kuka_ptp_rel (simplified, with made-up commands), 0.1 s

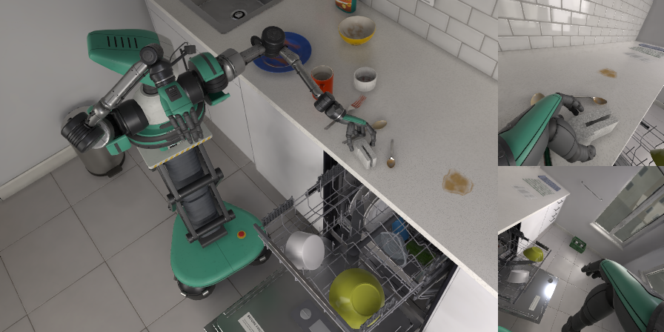R joints 137 16 -72 78 -85 112 -116, 364 4 1537, 0 0 -100, 100 0 0, 96, tips 15 -12 123, 21 106 124, 4 106 125, -13 107 122, -28 104 102. L joints 100 106 -115 105 38 -36 119, 442 594 1076, 64 -20 -74, -27 -96 3, 67, tips 15 -6 125, 23 -88 125, 6 -88 125, -10 -41 64, -22 -39 58. Torso joints 401. Camera 1297 -197 2547, -56 21 -80, 50 86 -12

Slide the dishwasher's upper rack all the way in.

L: PTP_REL {A1 -0.12, A2 1.12, A3 2.30, A4 1.22, A5 2.21, A6 -1.57, A7 -2.51}
L: GRIP(66.9)
L: SET_ring({ring_x 0.0, ring_y -0.1, ring_z 1.0})
L: SET_little({little_x -0.6, little_y 0.0, little_z 1.4})
